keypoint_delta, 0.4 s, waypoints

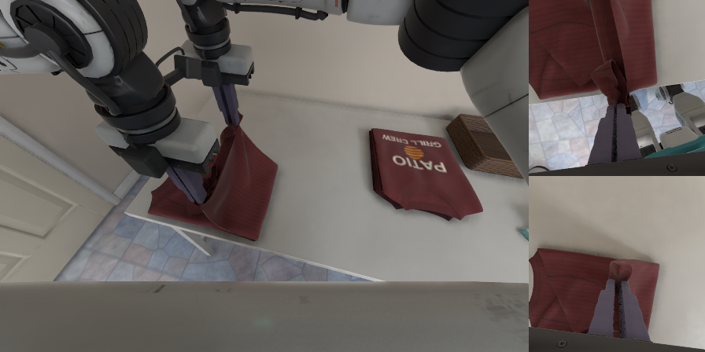R -83 288 382, 3 99 13, 97 0 -25, 8. L -129 298 165, 0 100 0, 97 0 -24, 2. Base. Head 0 55. Camera 1313, 0 82 57, 100 0 0

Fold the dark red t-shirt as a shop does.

R504500502505499499496499501 L502500500496500502505500500 B500500507
